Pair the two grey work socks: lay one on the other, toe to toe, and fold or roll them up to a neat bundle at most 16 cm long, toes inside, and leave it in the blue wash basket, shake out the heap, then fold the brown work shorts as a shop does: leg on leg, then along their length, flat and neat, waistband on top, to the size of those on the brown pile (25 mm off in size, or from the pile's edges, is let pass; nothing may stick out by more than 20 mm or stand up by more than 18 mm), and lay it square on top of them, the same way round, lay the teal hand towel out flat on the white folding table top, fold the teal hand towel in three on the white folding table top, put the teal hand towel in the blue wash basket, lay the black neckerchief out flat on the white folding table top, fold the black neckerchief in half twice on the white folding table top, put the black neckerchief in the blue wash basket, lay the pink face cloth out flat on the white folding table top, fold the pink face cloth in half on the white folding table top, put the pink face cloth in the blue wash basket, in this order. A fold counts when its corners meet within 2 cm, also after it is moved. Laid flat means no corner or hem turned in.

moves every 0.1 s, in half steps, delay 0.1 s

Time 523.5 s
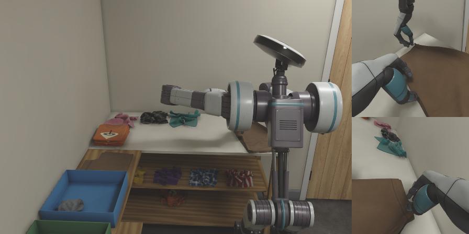C524 R631738793499600501421499561012t521542653i530574655m506574654e713706686 L607738733500600501493501400051t521477653i530407654m506406654e491664694

R498504504498466502500
R498506504498464500500
R497506506500464500500
R497510506500464500500
R500514504500466500500
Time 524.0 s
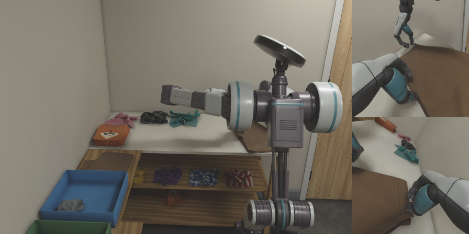C524 R630740794498600501406498533012t522542653i530575655m506574654e707702691 L607738733500600501493501400051t521477653i530407654m506406654e491664694

R498512504500464500500e472476524
R500514504498464498500
R500514504498466498500
R502520502500476500500
R506524501500488500500
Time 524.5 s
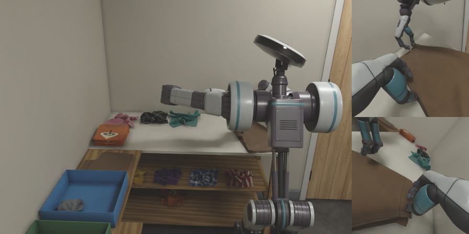C524 R630744795498600500400498504012t522542653i530575655m506574654e699697696 L607738733500600501493501400051t521477653i530407654m506406654e491664694

R512524501
R518520500 L502500500
R520516500
R520508500
R518504500i500499500
